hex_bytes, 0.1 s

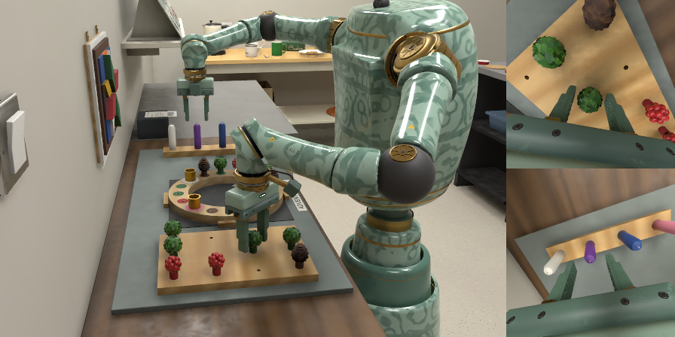R -178 420 1530, 0 100 0, 100 0 7, 48. L -1 501 888, 0 100 0, -65 0 -76, 48. Base. Camera 557, 0 36 93, 100 0 0

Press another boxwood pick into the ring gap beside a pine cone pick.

8008008008008008008F9800800800800800800914800800800
